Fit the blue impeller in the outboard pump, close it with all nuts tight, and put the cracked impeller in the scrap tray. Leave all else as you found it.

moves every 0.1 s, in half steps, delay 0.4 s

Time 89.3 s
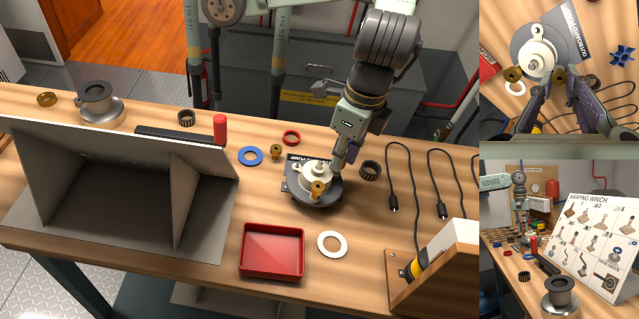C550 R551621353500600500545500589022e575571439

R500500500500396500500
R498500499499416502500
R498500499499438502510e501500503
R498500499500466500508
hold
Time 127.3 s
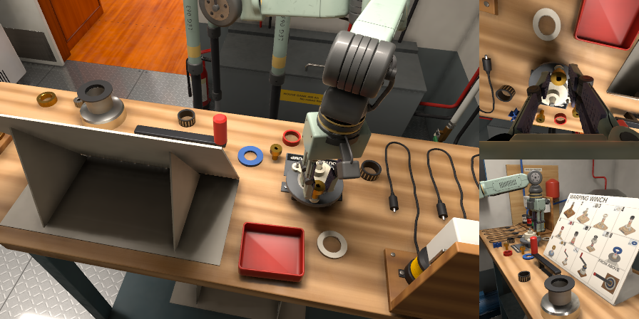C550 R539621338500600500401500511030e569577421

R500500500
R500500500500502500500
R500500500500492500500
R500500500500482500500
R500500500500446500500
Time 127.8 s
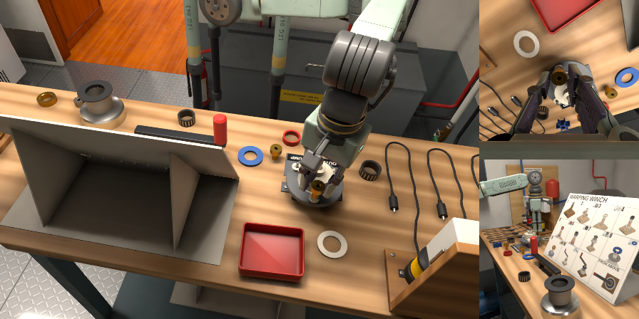C550 R539621338500600500421500562026e570578421

R500500500500410500500
R500500500500388500500
R500500500500388500500
R498500499500386500500
R498500499500386500500
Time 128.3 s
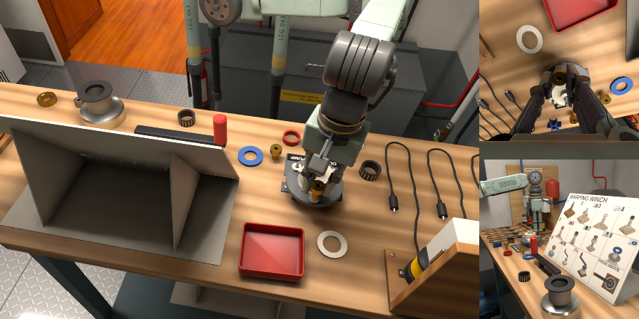C550 R539621338500600500405500530023e569577421

R498500499500384500500
R498500499500386500500
R498500499500386500500e495482503
R498500499500384500500
R498500499500386500500
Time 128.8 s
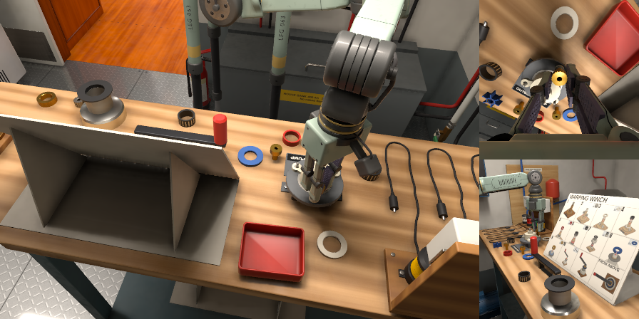C550 R539621338500600500423500436023e568571423

R499500497500384500500e498498499
R499500497500386500500
R499500497500390500500e498498499
R499500497500410500500
R499500497500434500510
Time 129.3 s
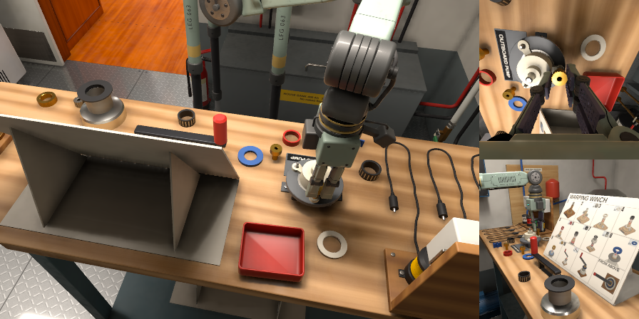C550 R539621338500600500512500401023e567567424

R499500497500466500507
hold
hold
R502500501500508500500
R502500501500542500500
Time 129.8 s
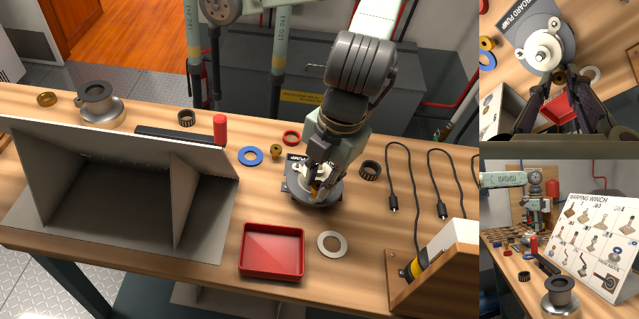C550 R538621338500600500572500431029e566565424

R500500500500578500500
R500500500500600500500
R500500500500606500500
R500500500500608500500
R500500500500606500500
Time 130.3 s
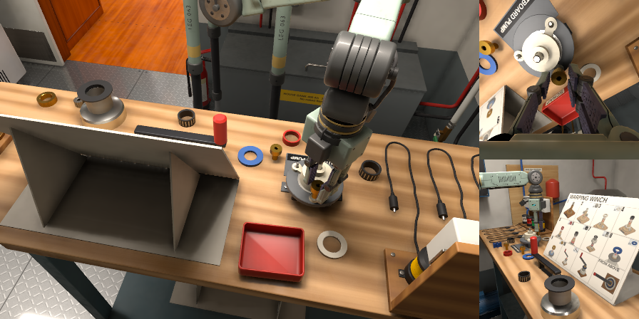C550 R539621338500600501552501415030e567567423

R500500500500604500500
R500500500500606500500
R500500500500604500500
R500502500500606500500
R500502500500606500500
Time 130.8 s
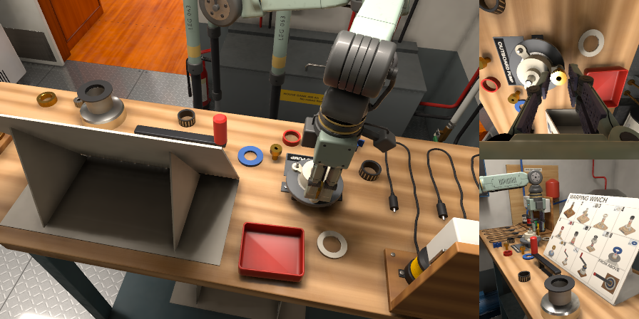C550 R539621338500600500462500407030e568572422

R500500500500606500500
R500500500500606500500
R500500500500604500500
R500500500500606500500e499496502
R500500500500602500500
